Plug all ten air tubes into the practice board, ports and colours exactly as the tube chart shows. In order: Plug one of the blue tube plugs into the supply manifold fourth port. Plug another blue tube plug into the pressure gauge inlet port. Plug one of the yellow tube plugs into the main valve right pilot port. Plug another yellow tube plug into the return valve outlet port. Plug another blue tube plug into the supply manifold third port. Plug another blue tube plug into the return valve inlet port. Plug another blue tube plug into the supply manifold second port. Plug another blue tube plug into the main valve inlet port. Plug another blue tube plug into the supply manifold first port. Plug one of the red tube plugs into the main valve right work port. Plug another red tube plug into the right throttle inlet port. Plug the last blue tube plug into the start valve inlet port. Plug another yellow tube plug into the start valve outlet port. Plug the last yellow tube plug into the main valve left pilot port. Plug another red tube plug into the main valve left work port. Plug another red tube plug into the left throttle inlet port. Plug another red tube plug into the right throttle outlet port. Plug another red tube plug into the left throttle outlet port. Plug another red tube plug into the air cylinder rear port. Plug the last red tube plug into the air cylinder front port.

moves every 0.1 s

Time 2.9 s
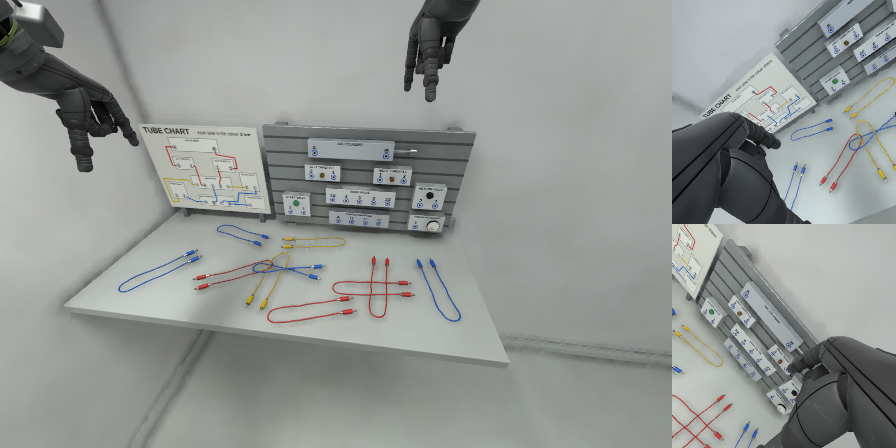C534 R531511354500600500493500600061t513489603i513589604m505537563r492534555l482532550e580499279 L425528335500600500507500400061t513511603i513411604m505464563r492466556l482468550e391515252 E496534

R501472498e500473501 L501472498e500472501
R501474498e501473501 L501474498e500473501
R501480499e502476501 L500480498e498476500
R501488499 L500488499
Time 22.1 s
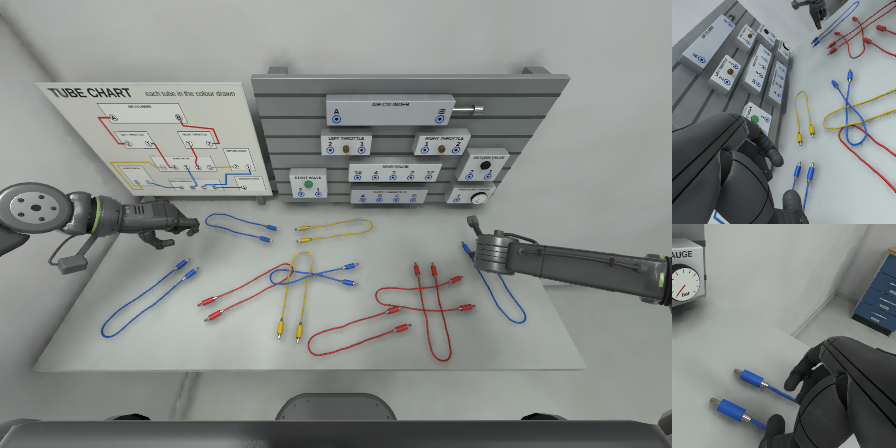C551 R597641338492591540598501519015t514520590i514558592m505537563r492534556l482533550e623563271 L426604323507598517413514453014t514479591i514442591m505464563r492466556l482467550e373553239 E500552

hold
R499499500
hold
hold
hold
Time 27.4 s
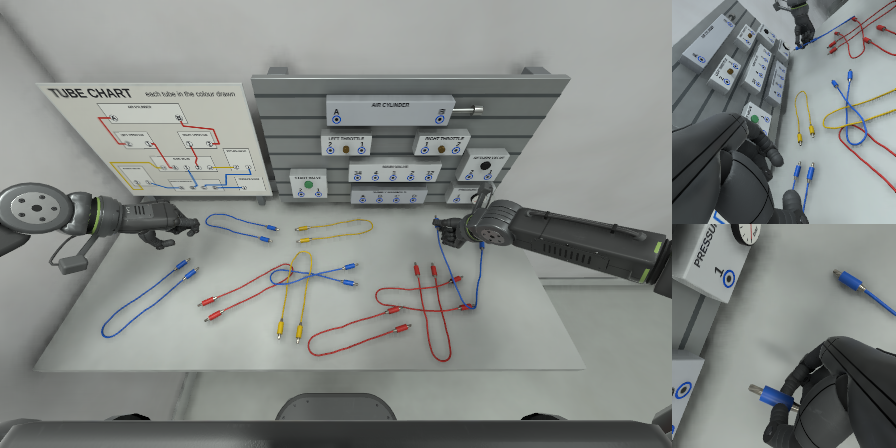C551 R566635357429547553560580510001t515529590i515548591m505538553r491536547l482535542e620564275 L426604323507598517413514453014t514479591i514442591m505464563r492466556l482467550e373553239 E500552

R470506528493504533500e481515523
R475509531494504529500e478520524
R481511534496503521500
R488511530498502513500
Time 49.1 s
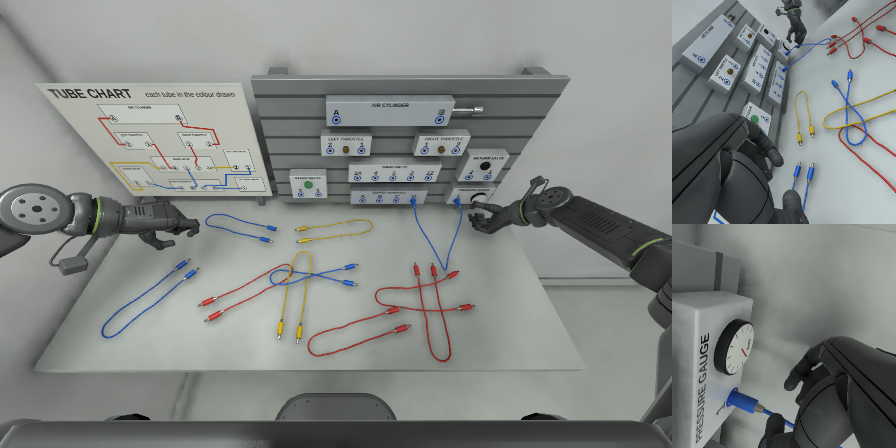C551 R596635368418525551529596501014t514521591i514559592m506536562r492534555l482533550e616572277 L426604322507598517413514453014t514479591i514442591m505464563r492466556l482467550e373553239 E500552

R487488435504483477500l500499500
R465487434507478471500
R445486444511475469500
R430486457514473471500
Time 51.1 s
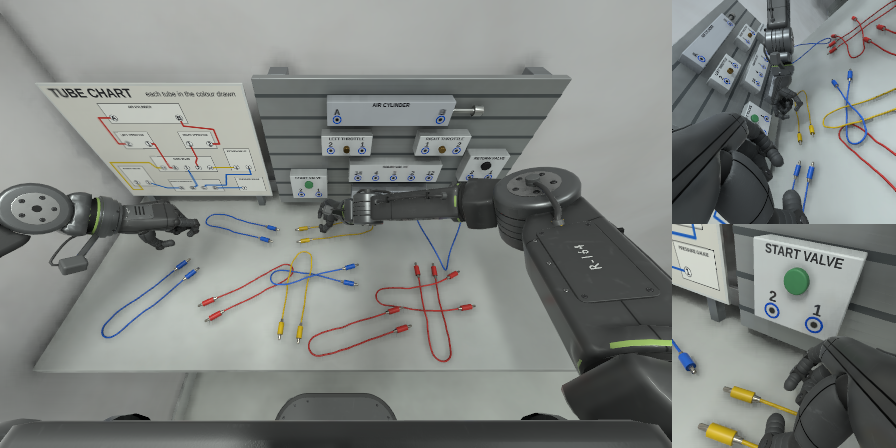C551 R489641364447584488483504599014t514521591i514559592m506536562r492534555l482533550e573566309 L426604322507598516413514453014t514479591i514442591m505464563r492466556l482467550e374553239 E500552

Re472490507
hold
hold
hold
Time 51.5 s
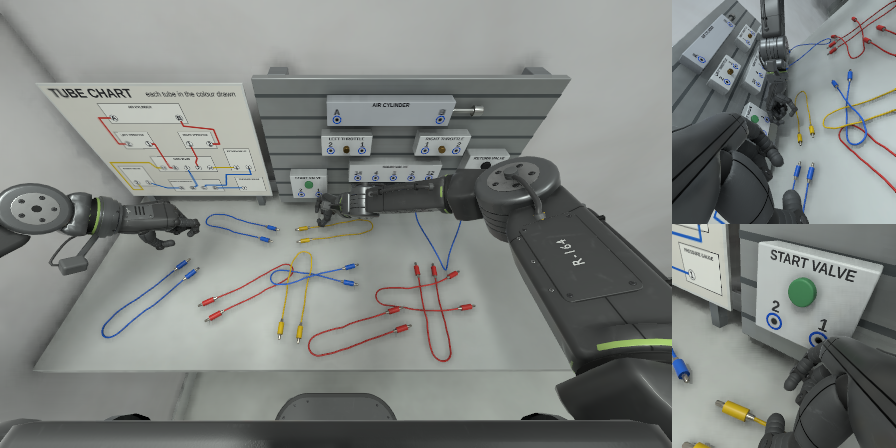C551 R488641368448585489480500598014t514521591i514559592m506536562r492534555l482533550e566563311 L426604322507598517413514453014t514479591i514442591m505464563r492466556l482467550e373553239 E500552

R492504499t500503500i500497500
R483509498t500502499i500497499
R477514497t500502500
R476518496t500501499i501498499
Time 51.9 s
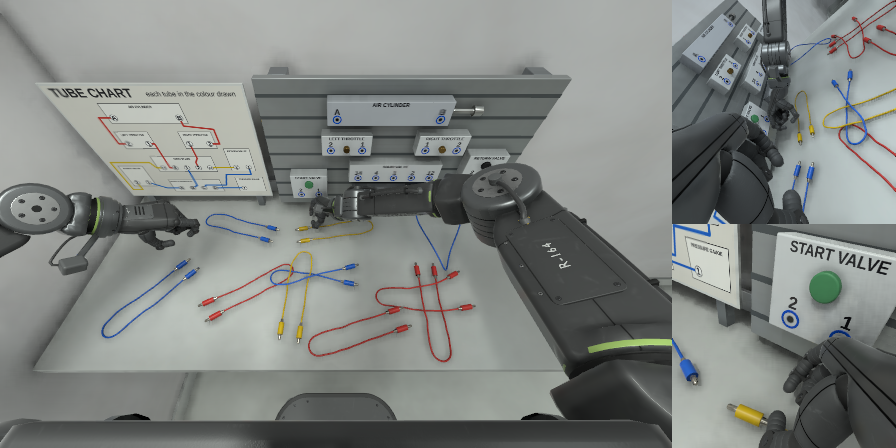C551 R483644367448585489480501598010t514523590i514556591m506536562r492534555l482533550e562566311 L426604322507598517413514453014t514479591i514442591m505464563r492466556l482467550e374553239 E500552

R481521496501500501500t500502499i501497499m500500498r500500498l500501498
R486522497t500499500i500499500m500501500r500501500l501500500
R492520498t500502500i500498500m500500499r500500499l501500500
R497516498t500499501i499501501m500500501r500500501l500500501
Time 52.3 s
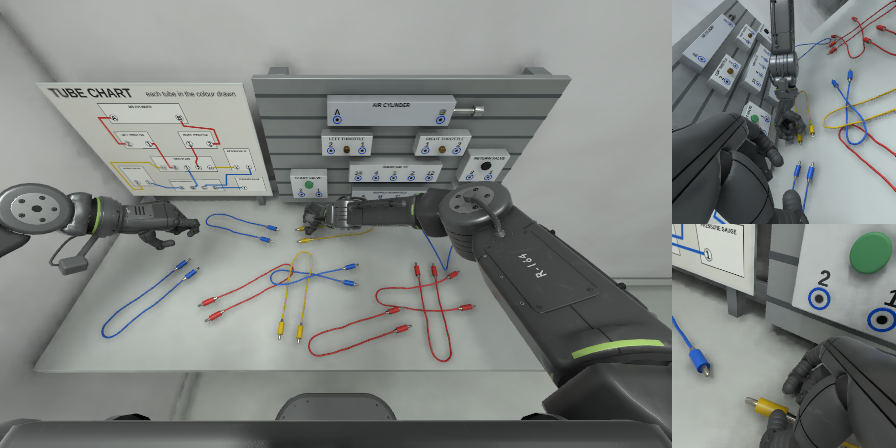C551 R478651367448585489479500598008t514524590i515554591m506536561r492534555l482533549e556573309 L426604322507598517413514453014t514479591i514442591m505464563r492466556l482467550e374553239 E500552

R499510498l500500501
hold
Ri500501500
R501500499
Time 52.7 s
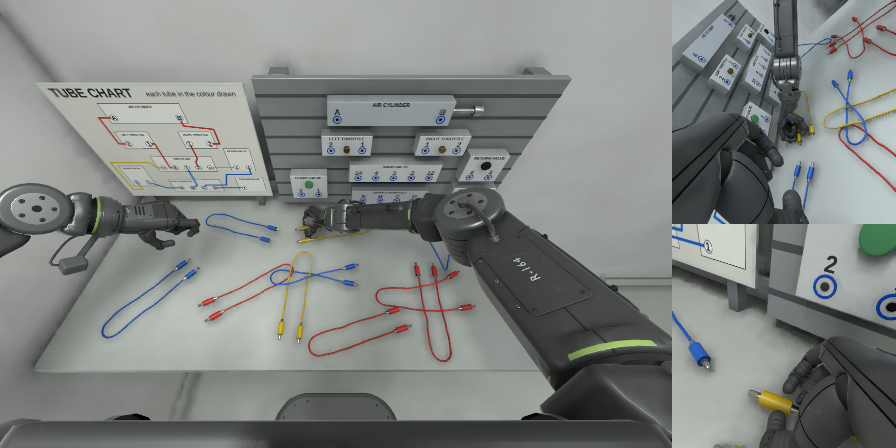C551 R478653367448585489480500598010t514523591i514555592m506536562r492534555l482533550e554575309 L426604322507598517413514453014t514479591i514442591m505464563r492466556l482467550e374553239 E500552

hold
hold
Rt500505500i500495500
hold
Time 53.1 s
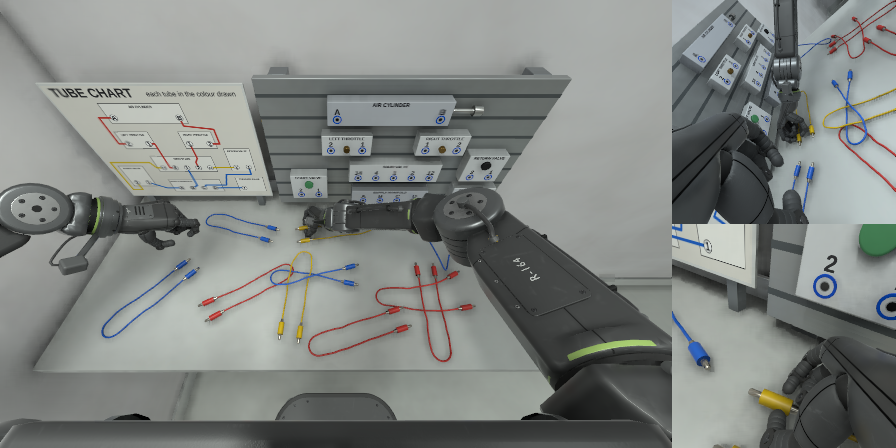C551 R478653367448585490480500598007t515525591i515553592m506536562r492534555l482533550e554575309 L426604322507598517413514453014t514479591i514442591m505464563r492466556l482467550e374553239 E500552

Ri501495500
Ri501495500
Rt500497500i500499500
Rt500503498i501494497r500500499l500500499
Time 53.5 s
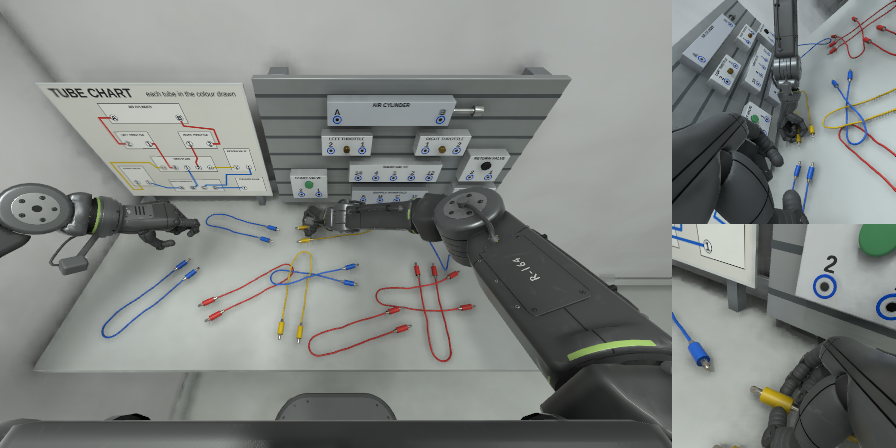C551 R478653367448585490480500598005t515526591i515550592m506536562r492534555l482533550e554575309 L426604322507598517413514453014t514479591i514442591m505464563r492466556l482467550e374553239 E500552

Rt501511494i502489493m500500498r500500497l500500498
Rt501513494i502488493m500500497
Rt501508496i501493496l501500498
Rt501505498i500494497m500500497r500500498l501501498
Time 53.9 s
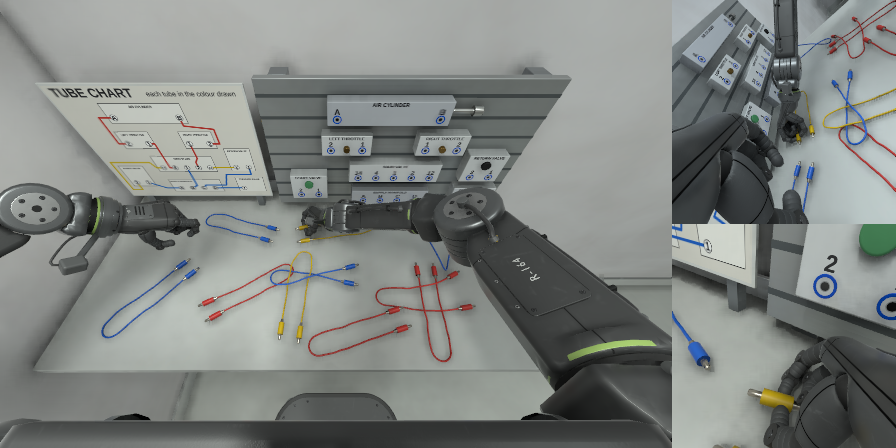C551 R478653367448585490480500598002t514528590i516548591m506536559r492534553l482533548e554575309 L426604322507598517413514453014t514479591i514442591m505464563r492466556l482467550e374553239 E500552

R501497499t501506498r500500498
R501493499m500500497r500500498l500500498
R501487499r500500498l500500498
R501481499
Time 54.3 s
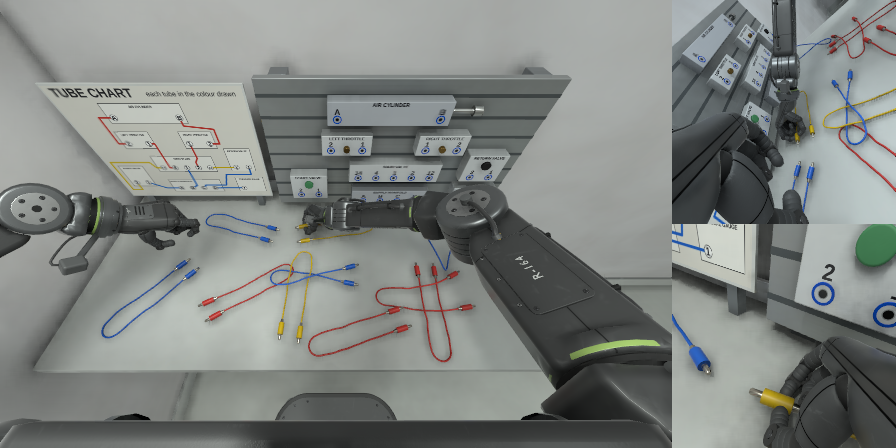C551 R478651367448585490480500598002t514527590i515548591m506536556r492534550l482534545e555574309 L426604322507598517413514453014t514479591i514442591m505464563r492466556l482467550e374553239 E500552

R501481498m500500498r500500498l500500498
R501486498
R501493498
Rm500501499r500501499l500501499
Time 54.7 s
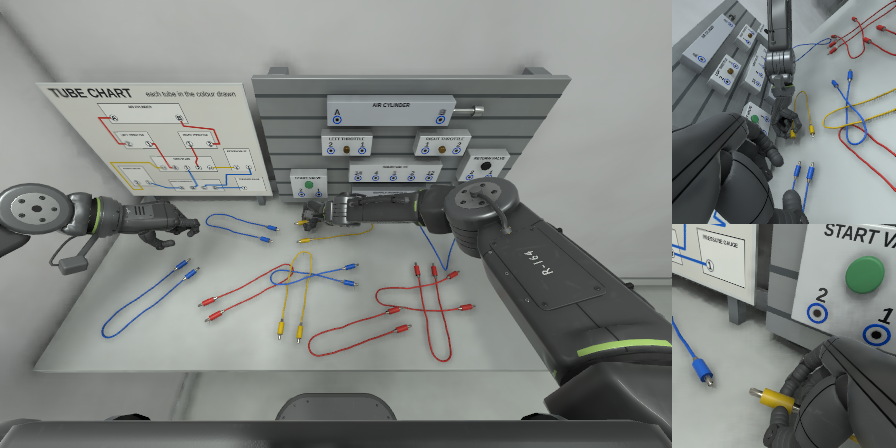C551 R478647367448585490480500598002t514527590i515548591m506536554r492534548l482533544e557571310 L426604322507598517413514453014t514479591i514442591m505464563r492466556l482467550e374553239 E500552

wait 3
Rm500501499r500501499l500501500
R502499498
hold
hold
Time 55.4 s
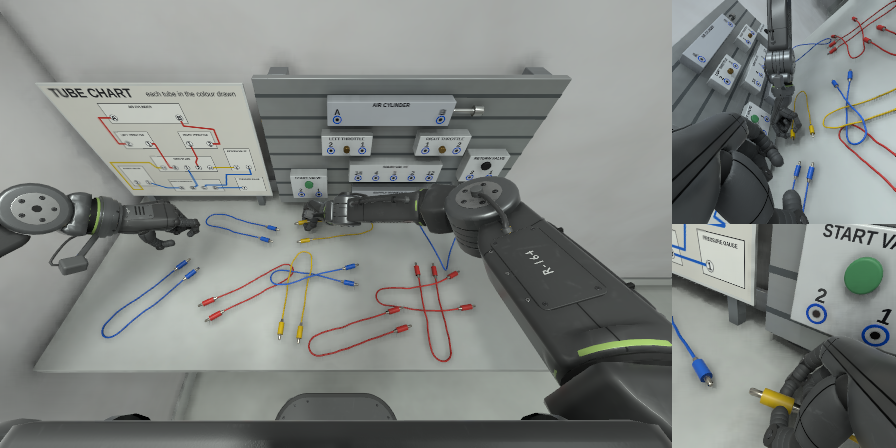C551 R478647367448585490480500598003t514527590i515548591m506538553r492535547l482535543e557571310 L426604322507598517413514453014t514479591i514442591m505464563r492466556l482467550e374553239 E500552

hold
hold
R504495487494506506500e516503498
R509489476488513512500
R516484468483518517500
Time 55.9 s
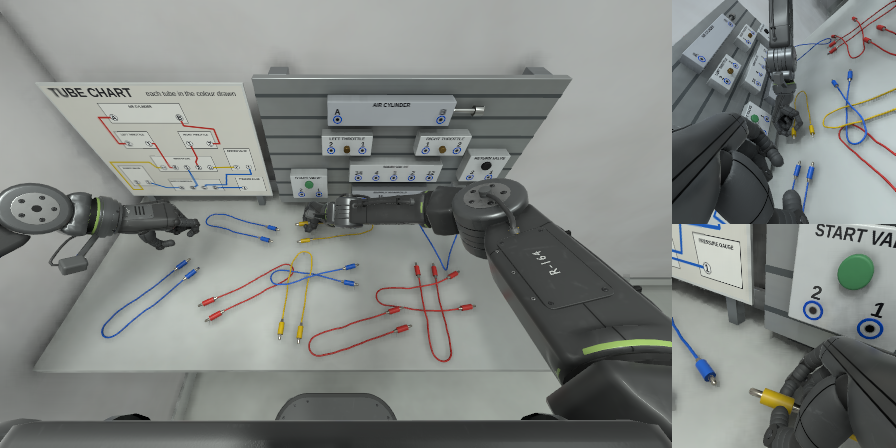C551 R479646364443581488485504599003t514527590i515548591m506538553r492535547l482535543e562572309 L426604322507598517413514453014t514479591i514442591m505464563r492466556l482467550e374553239 E500552

R523481467482520519500t502508496i502492496r499501500
R529481470481521519500t502510496i502491496
R534482472480521519500t502511495i502490495
R539484475480520519500t502513494i501488493e552509475
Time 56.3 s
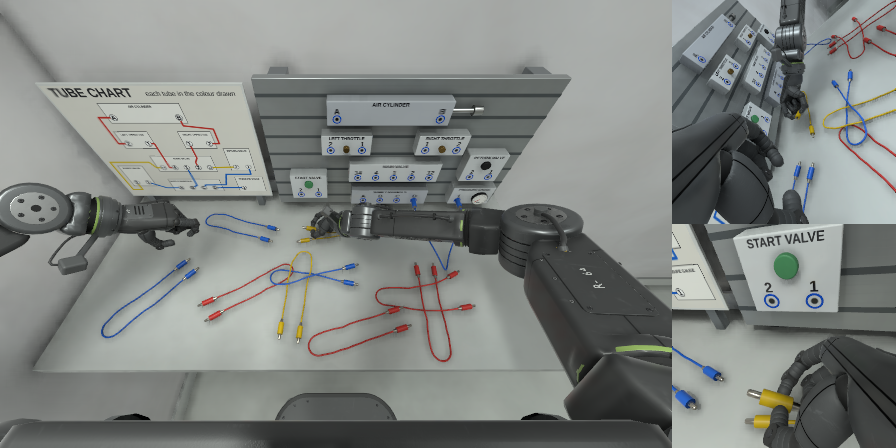C551 R487639355425566488505523597003t514528590i519547591m506538552r491536547l481535543e580579303 L426604322507598517413514453014t514479591i514442591m505464563r492466556l482467550e373553239 E500552

R544485478480520519500t502514493i499487492e551505473
R550485481480520519500t504515492i498487491e551500471
R554485484479520519500e550495469
R557486487479520519500e547491468
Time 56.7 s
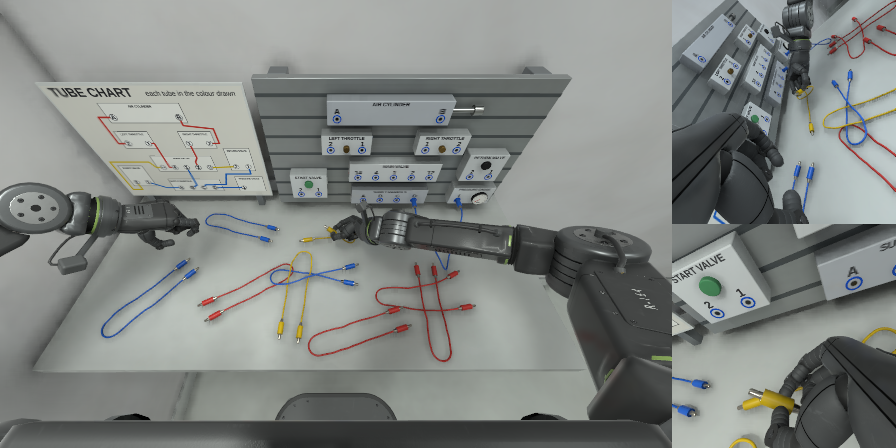C551 R501634349412547495519547586002t514528590i516547591m506538552r491536547l481535543e597580294 L426604322507598517413514453014t514479591i514442591m505464563r492466556l482467550e373553239 E500552

R559487491479520519500e544485469
R560488494479520519500
R561489497478520519500
R561489500478519519500
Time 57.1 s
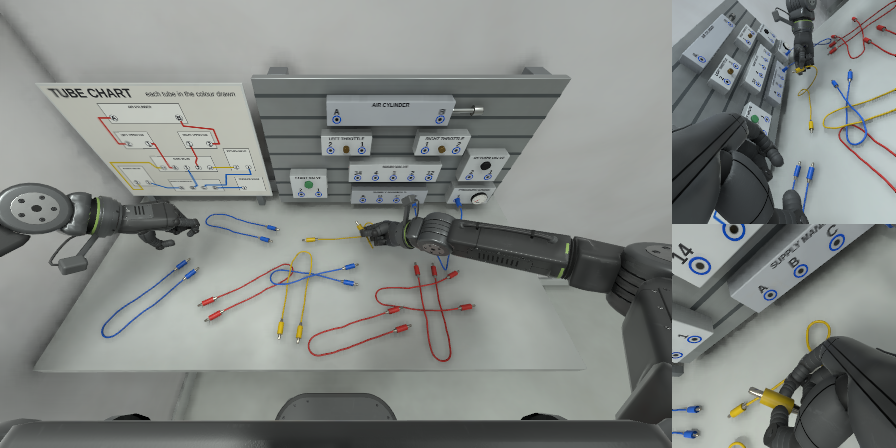C551 R519629347404528507525569567002t514528590i516547591m506538552r491536547l481535543e610575284 L426604322507598517413514453014t514479591i514442591m505464563r492466556l482467550e373553239 E500552

R561488504478519519500
R560487508478520518500
R557487512478520518500
R554487516478520517500
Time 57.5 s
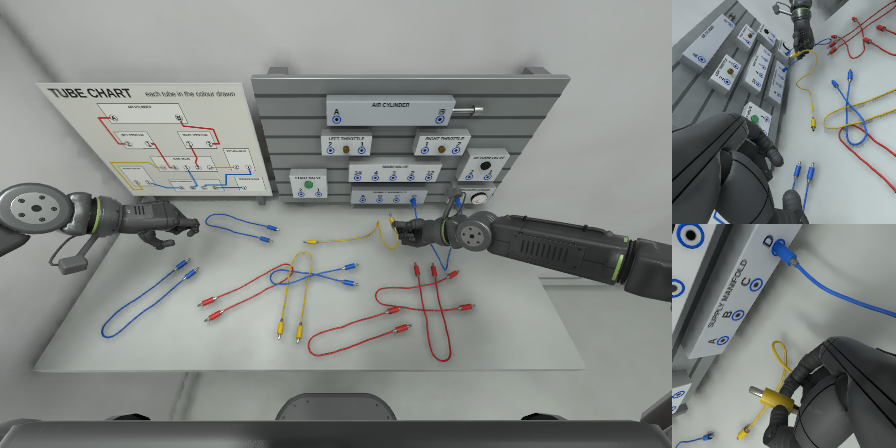C551 R539625350404512523521588542002t514528590i516547591m506538552r491536547l481535543e618567277 L426604322507598517413514453014t514479591i514442591m505464563r492466556l482467550e373553239 E500552

R549486518478519517500
R544486521478519517500
R538486524479518517500
R532487527481516515500
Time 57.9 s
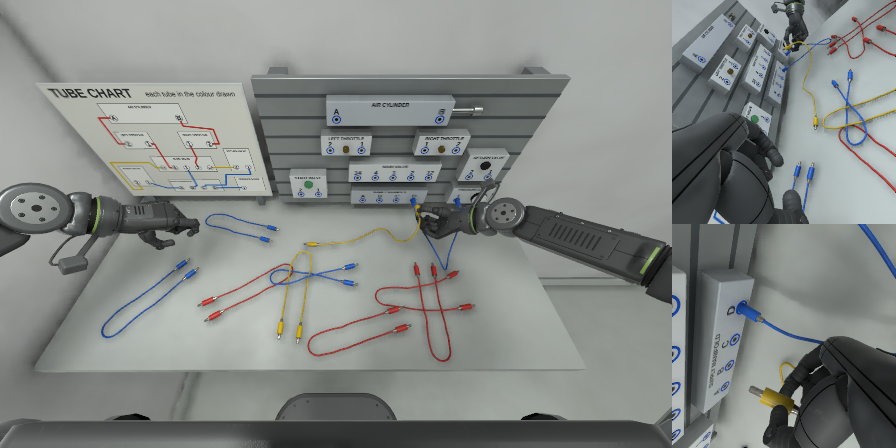C551 R554621357409503542510598515002t515528590i516547591m506538552r491536547l481535543e621568272 L426604323507598517413514453014t514479591i514442591m505464563r492466556l482467550e373553239 E500552

R526486530485513512500
R520486533490509508500
R514486534494505504500
R508490525
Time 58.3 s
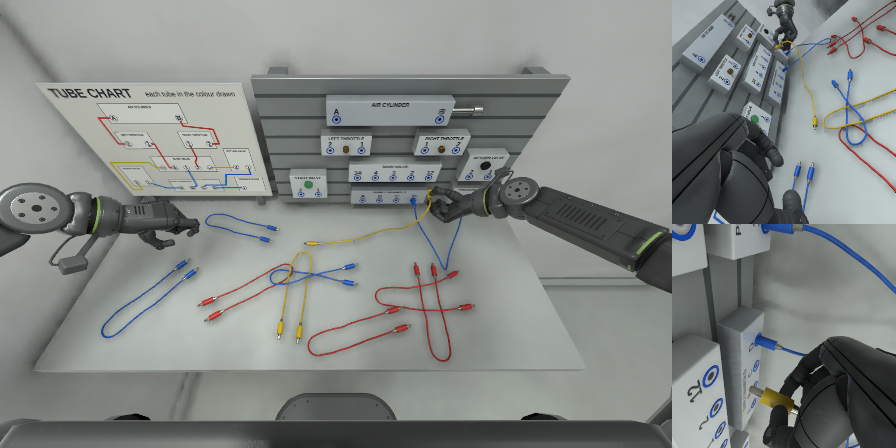C551 R561617368414500552500600501002t515528590i516547591m506538552r491536547l481535543e618568277 L426604323507598517413514453014t514479591i514442591m505464563r492466556l482467550e373553239 E500552

hold
R501497504
Rt502510495i502491494
Rt501506498i501494497
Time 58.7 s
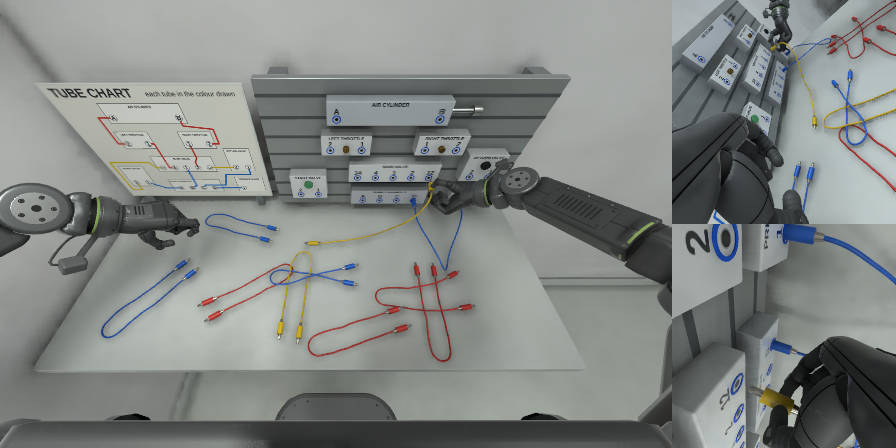C551 R562615372415500552500600500002t515528590i516547591m506538552r491536547l481535543e617568279 L426604322507598517413514453014t514479591i514442591m505464563r492466556l482467550e373553239 E500552

hold
hold
Rt501507497
R500500499
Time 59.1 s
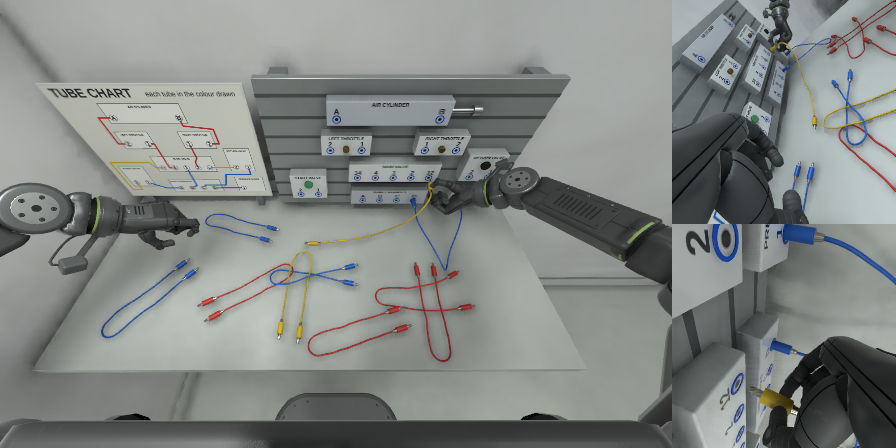C551 R562615372415500552500600500003t515527591i515547591m506538552r491536547l481535543e617568279 L426604322507598517413514453014t514479591i514442591m505464563r492466556l482467550e373553239 E500552

hold
hold
R498500502
R496501505
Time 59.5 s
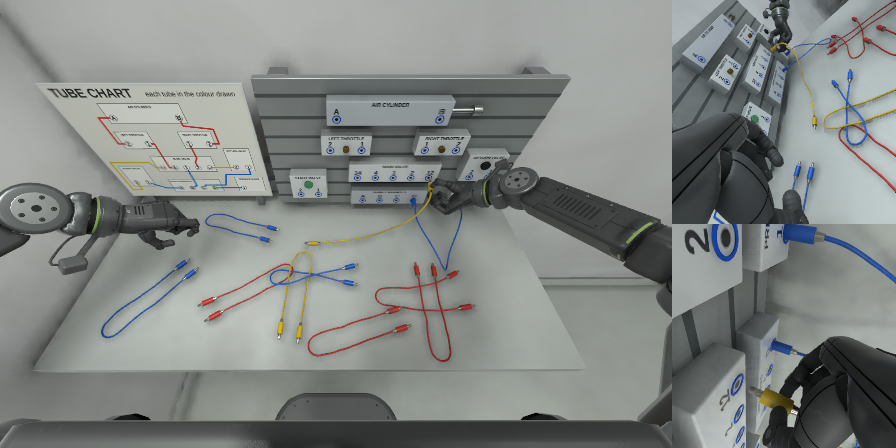C551 R562616372415500552500600500003t515527591i515547591m506538552r491536547l481535543e616568279 L426604322507598517413514453014t514479591i514442591m505464563r492466556l482467550e373553239 E500552

R496501506
R498500505
hold
R501499501
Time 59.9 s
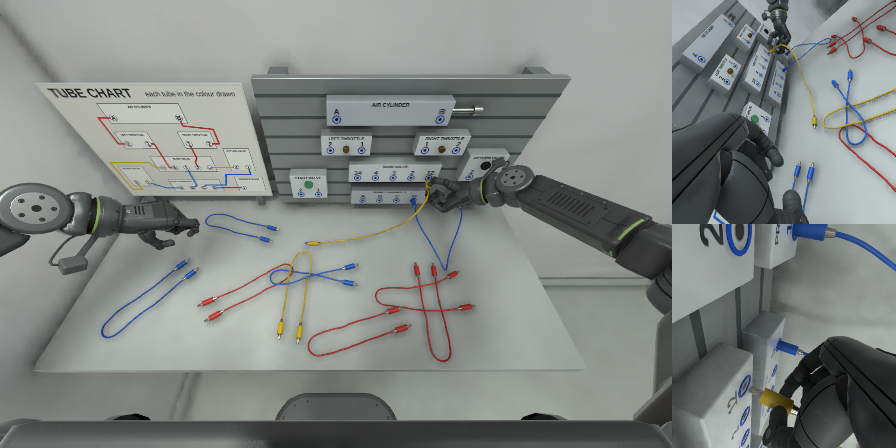C551 R561616374415500552500600500003t515527591i515547591m506538552r491536547l481535543e615569281 L426604322507598517413514453014t514479591i514442591m505464563r492466556l482467550e373553239 E500552

hold
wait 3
R501499500
R501499502
R502499503e497498505
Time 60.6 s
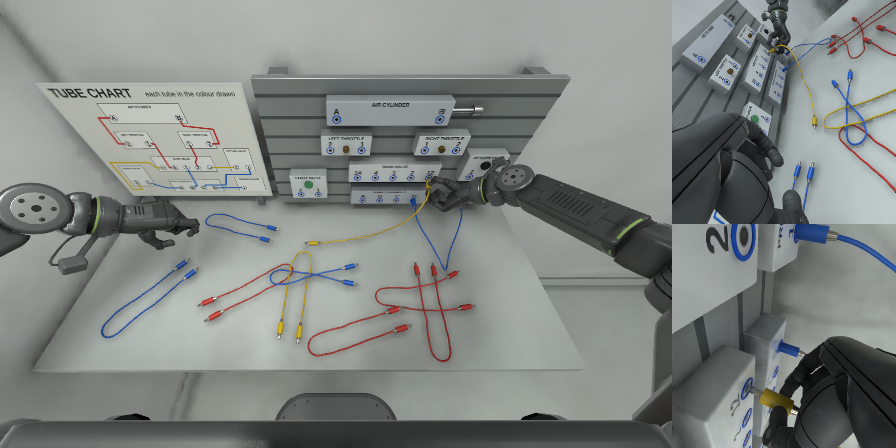C551 R561616375415500552500600500003t515527591i515547591m506538552r491536547l481535543e615569281 L426604322507598517413514453014t514479591i514442591m505464563r492466556l482467550e373553239 E500552

R501499503
R501499503
R502498502
R503498500
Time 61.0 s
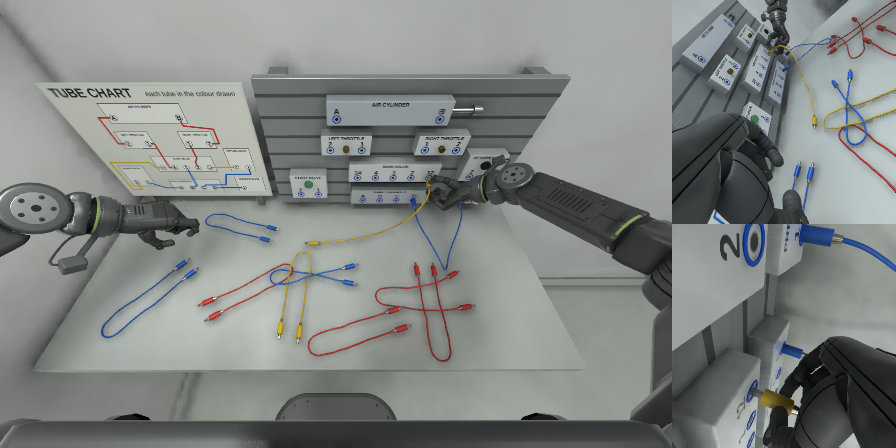C551 R562616376415500552500600500003t514527590i515547591m506538552r491536547l481535543e614568282 L426604322507598517413514453014t514479591i514442591m505464563r492466556l482467550e373553239 E500552

R503498500
R503499500
hold
R502499500t501508496i501492495
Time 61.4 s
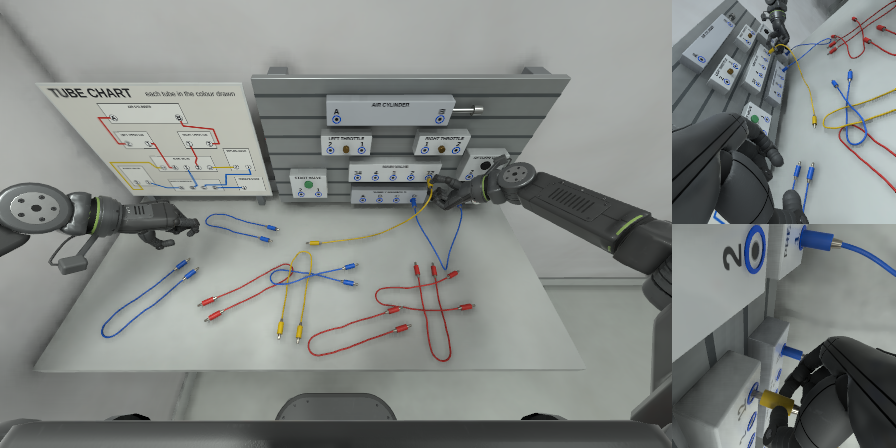C551 R562616376415500552500600500003t514527590i515547592m506538552r491536547l481535543e614568282 L426604322507598517413514453014t514479591i514442591m505464563r492466556l482467550e373553239 E500552

Rt502510495i502491494
Rt502511495i502490494
Rt502512494i503488493
Rt502514493i502487491
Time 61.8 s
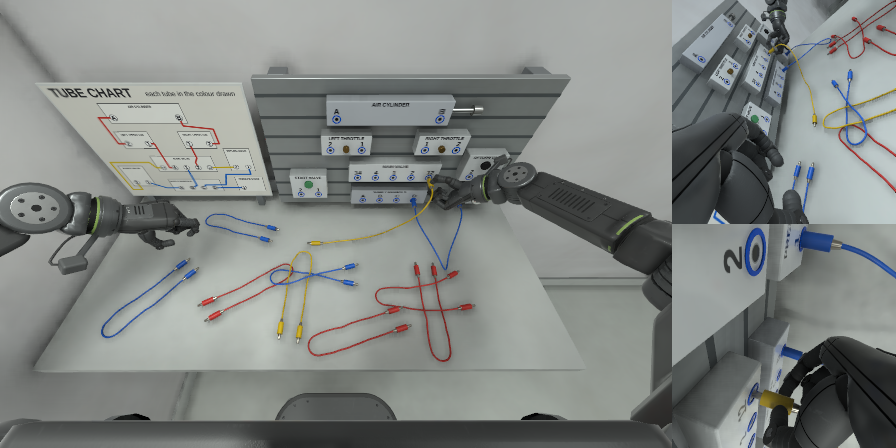C551 R563615376415500552500600500003t514528590i515547592m506538552r491536547l481535543e614568282 L426604322507598517413514453014t514479591i514442591m505464563r492466556l482467550e373553239 E500552

hold
R500499499t502513493
R500499500t503519489i504482487
R500498502i504482486
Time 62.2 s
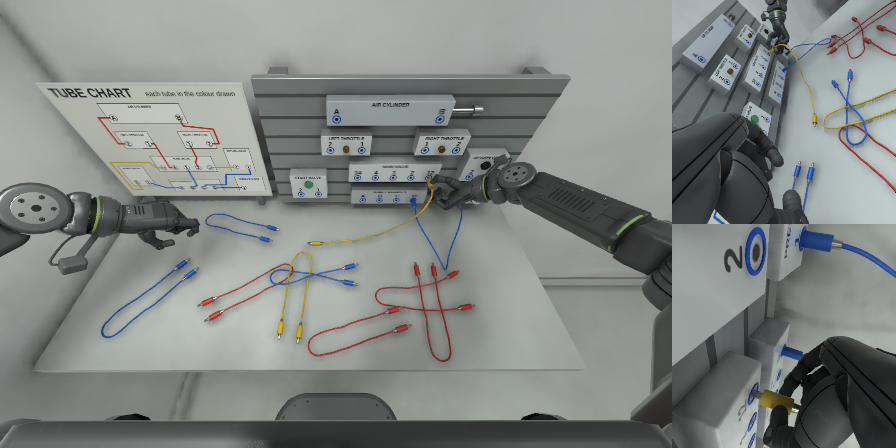C551 R563615376415500552500600500002t514528590i516548592m506538552r491536547l481535543e614568282 L426604322507598517413514453014t514479591i514442591m505464563r492466556l482467550e373553239 E500552

R501498504t503520488i504481486
R501498505
R501498506
R501497506
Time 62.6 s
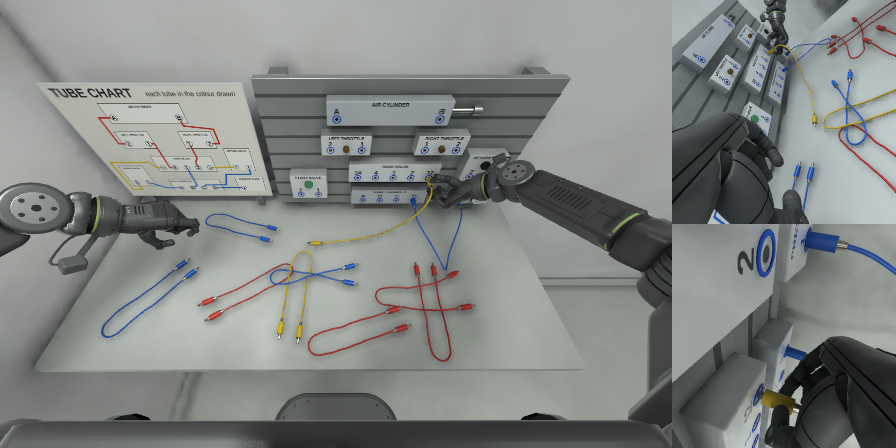C551 R563615377415500552500600499002t513529590i515548592m506538552r491536547l481535543e613569283 L426604323507598517413514453014t514479591i514442591m505464563r492466556l482467550e373553239 E500552

R501497507
R501498508
R500498507
R500498506
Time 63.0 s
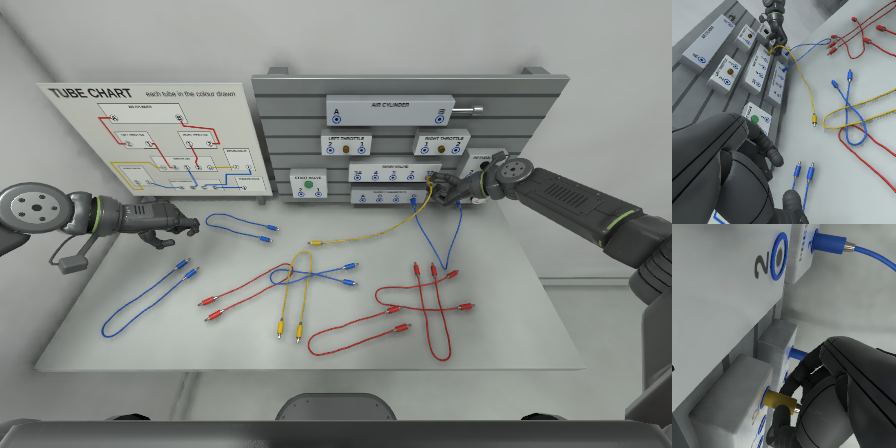C551 R563615379415500552500600499002t513529590i515548592m506538552r491536547l481535543e612569285 L426604323507598517413514453014t514479591i514442591m505464563r492466556l482467550e373553240 E500552

hold
hold
hold
R500498500
R500498498t505515492i504483488
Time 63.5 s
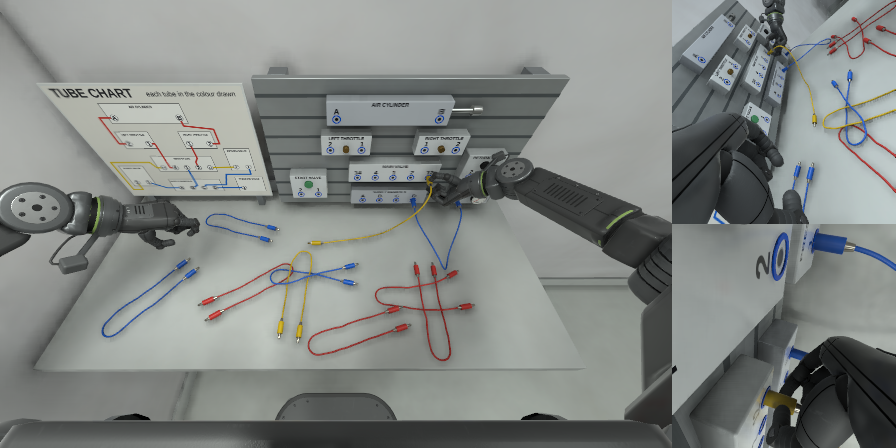C551 R563615379415500552500600499002t513529590i515548592m506538552r491536547l481535543e612569285 L426604323507598517413514453014t514479591i514442591m505464563r492466556l482467550e373553240 E500552

R500498497t504511495i503486491
Rt503509497i502488493
Rt503507497i502490494
Rt502506498i501491495
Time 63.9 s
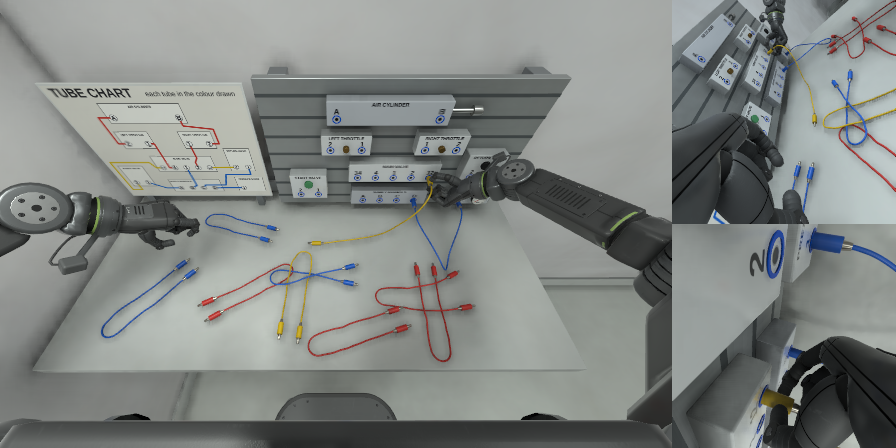C551 R563615378415500552500600499003t515528590i517548592m506538552r491536547l481535543e613569284 L426604322507598517413514453014t514479591i514442591m505464563r492466556l482467550e373553239 E500552

Rt501505498i500492495
Rt501504499
Ri501493496
hold
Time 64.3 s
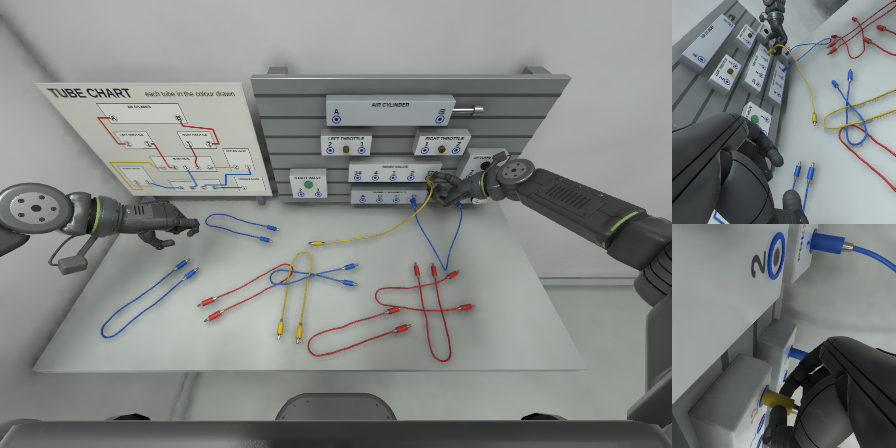C551 R563615378415500552500600500003t515528591i515548592m506538552r491536547l481535543e613569283 L426604322507598517413514453014t514479591i514442591m505464563r492466556l482467550e373553239 E500552

Ri501494496m500499501
Rt501504499r500500501l501499501
Rt500502499i500497498
Rt500499500i500499500m500501499r500500499l500501500
R500499499i500501500r500500499l500501499
Rt500498500i500501500
Rt500498500i500502500
Rt500497500i500502500
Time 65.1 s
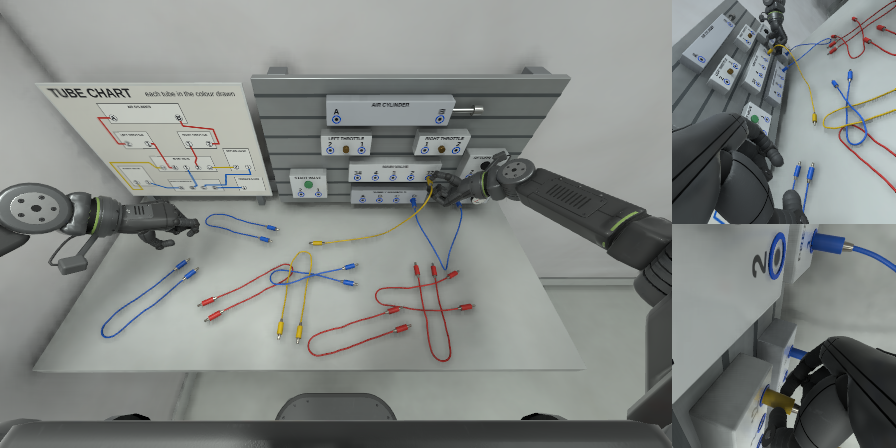C551 R563615378415500552500600500006t515526591i515551592m506538552r491536547l482536543e613569284 L426604322507598517413514453014t514479591i514442591m505464563r492466556l482467550e373553239 E500552

Rt500493500i499509499m500499504r500500502l500500502
Rt500495500m500498506r500499503l501498504
Ri499505500m500498506r500498506l501497504
Rm500499506l500498504
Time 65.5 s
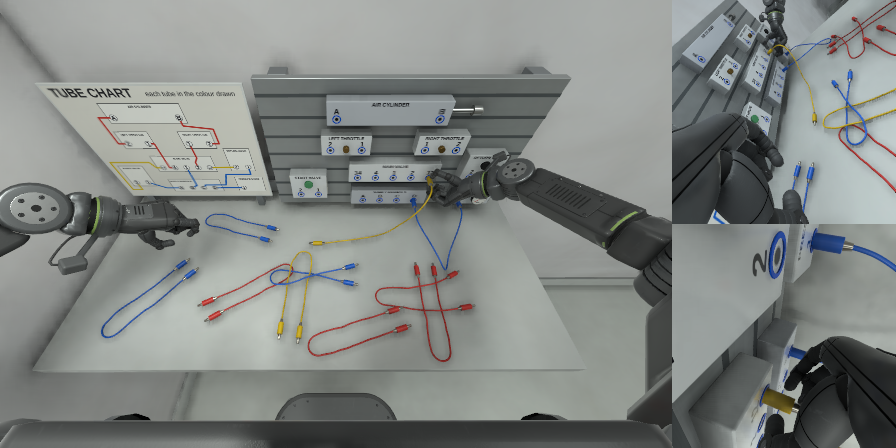C551 R563615378415500552500600500015t514520591i514559591m506536558r491535551l482534546e613569284 L426604322507598517413514453014t514479591i514442591m505464563r492466556l482467550e373553239 E500552

Rr500500503l500500502
Rr500500502l500500502
R504499494t500501500r500500502
R510499486
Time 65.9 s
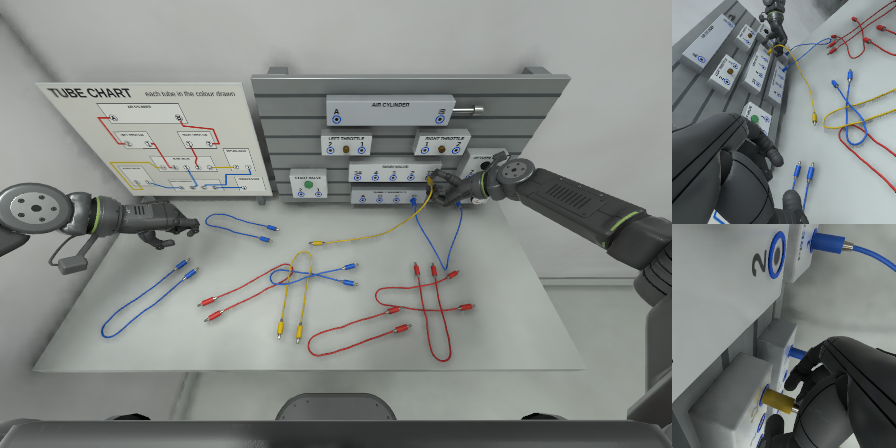C551 R563615378415500552500600500015t514520591i514559592m506536562r491534554l482533549e613569283 L426604322507598517413514453014t514479591i514442591m505464563r492466556l482467550e373553239 E500552

R516500477l500500501
R520500470501499500500
R518500459506496496500
R513499447513490490500
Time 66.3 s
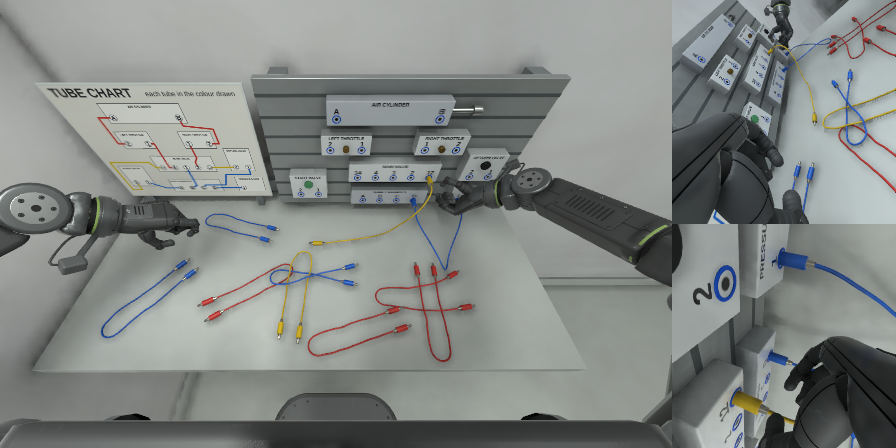C551 R568615369414500552501600501014t515521591i514559592m506536562r491534555l482533550e619567275 L426604322507598517413514453014t514479591i514442591m505464563r492466556l482467550e373553239 E500552

R502499440521484484500m500500501
R488501439527479479500
R471503445531476475500
R456505453532474473500e507490486
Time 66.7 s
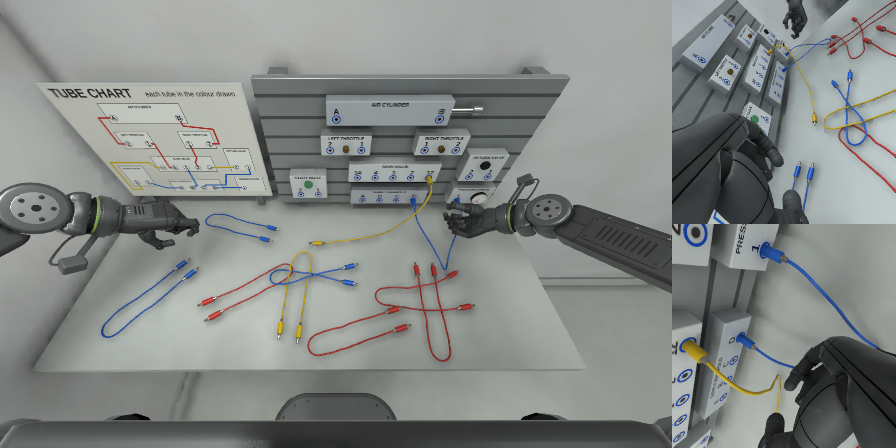C551 R566616351407508535519594529014t515521591i514559592m506536563r491534555l482533550e626564262 L426604323507598517413514453014t514479591i514442591m505464563r492466556l482467550e373553239 E500552

R443505463531473473500
R433506472530473473500
R426508481530473472500
R420510490530473471500
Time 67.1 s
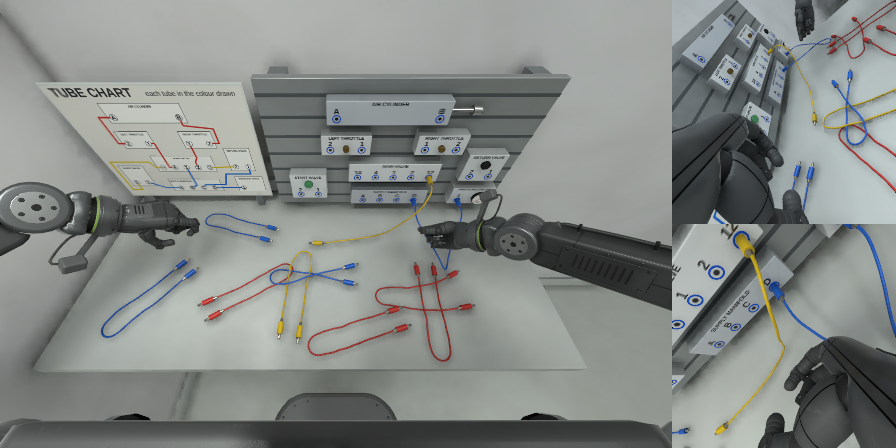C551 R546619340405529513530570565014t515521591i514559592m506536563r491534555l482533550e626563265 L426604323507598517413514453014t514479591i514442591m505464563r492466556l482467550e373553239 E500552

R419513499530473471500
R420516507530473470500
R423521515528473470500e447529558
R427526522527473469500e439523559
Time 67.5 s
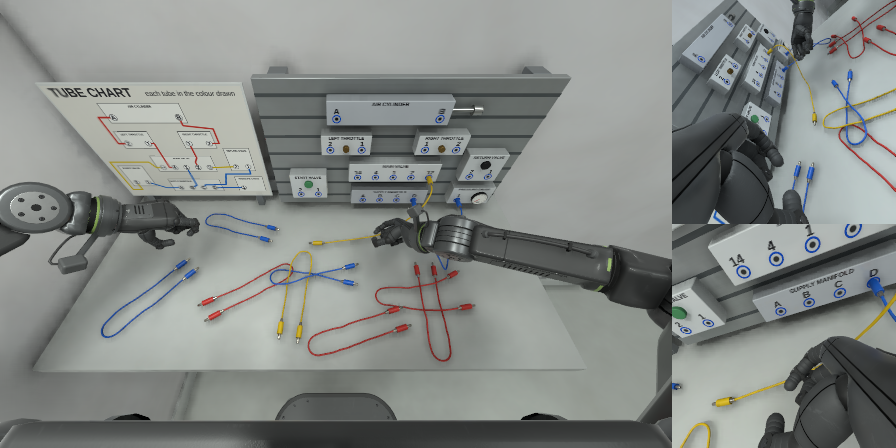C551 R521626340418557499523535591014t515521591i514559592m506536563r491534555l482533550e613574281 L426604323507598517413514453014t514479591i514442591m505464563r492466556l482467550e373553239 E500552

R434532530526474469500e434515557
R443538537524475469500
R459534534519481475500
R477522523512488484500
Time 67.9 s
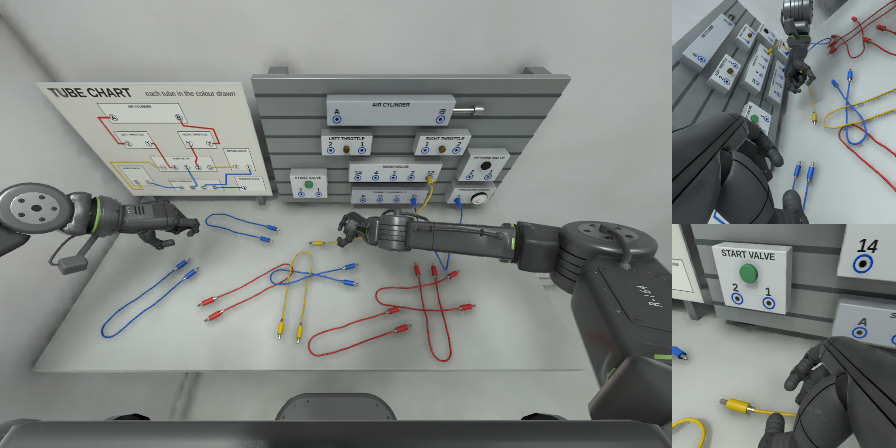C551 R502638350441581497502505600014t515521591i514559592m506536563r491534555l482533550e593578297 L426604322507598517413514453014t514479591i514442591m505464563r492466556l482467550e374553239 E500552

R491510511506495492500
hold
hold
hold
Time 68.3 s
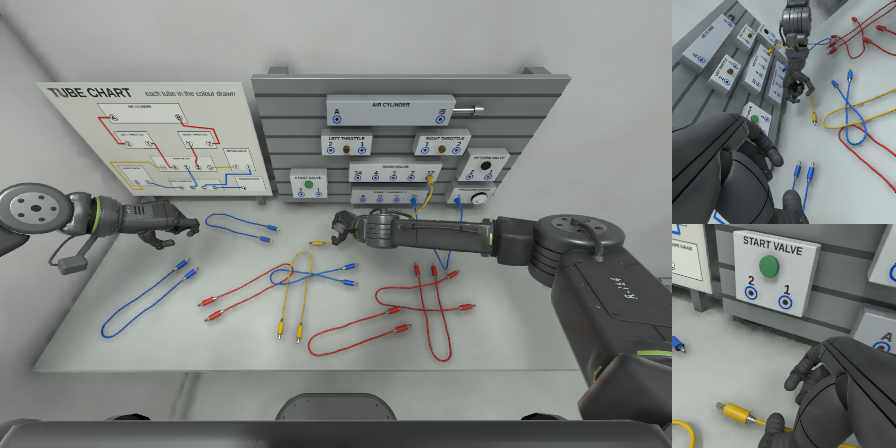C551 R500640353447585499498500600014t515521591i514559592m506536563r491534555l482533550e588578300 L426604322507598517413514453014t514479591i514442591m505464563r492466556l482467550e373553239 E500552

hold
hold
hold
R502499500
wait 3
